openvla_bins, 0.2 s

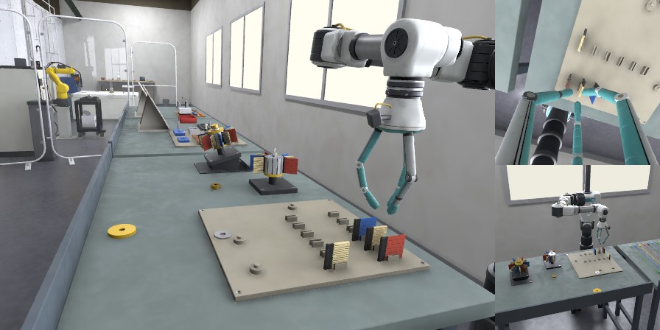R 266 76 644, -4 96 27, -12 -27 96, 23, tips 0 -17 199, 15 9 200, -15 9 199. Base. Camera 1179, 4 -97 -25

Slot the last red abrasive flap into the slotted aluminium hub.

130 143 127 128 119 127 33 128 128 128 128 128 128 128 128 128 128 128 128
